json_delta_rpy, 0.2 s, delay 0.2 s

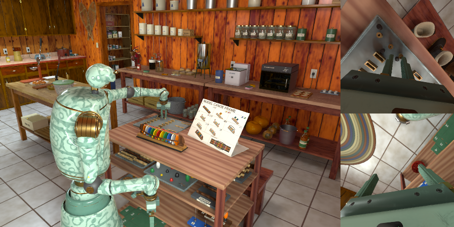R 372 -295 617, 0 0 -100, 0 100 0, 110. L 561 613 841, 4 17 -98, 97 -26 0, 22. Base. Camera 307 -1350 1569, 15 93 -34, 99 -15 0

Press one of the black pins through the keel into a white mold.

{"left": {"position": {"x": -0.4, "y": 0.3, "z": 0.3}, "grip": 0.00}}
